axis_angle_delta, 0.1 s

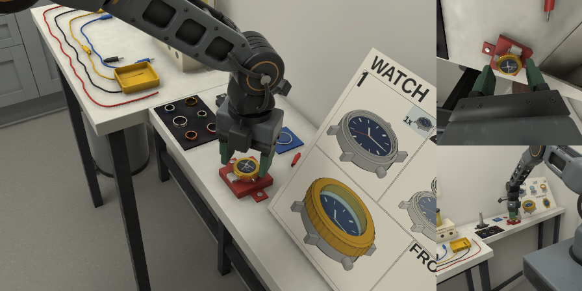R 611 -12 53, 0 0 -100, 72 -69 0, 58. Camera 386 -520 578, 24 70 -67, 95 -32 1

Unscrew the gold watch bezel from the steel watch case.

position: 0.1 0.1 -1.0; rotation: 0.80 -0.52 -0.30 0.2
